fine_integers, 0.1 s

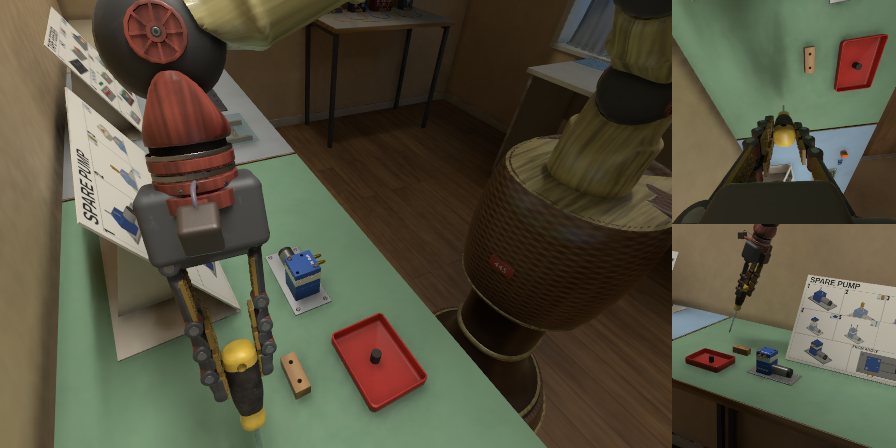R 804 56 202, 5 37 -93, -99 16 1, 31. Camera 834 240 533, -44 -62 -66, -85 53 6
80390,5562,20220,-18289,21607,3666,3078

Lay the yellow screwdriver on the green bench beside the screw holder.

80402,5544,20280,-18283,21593,3657,129
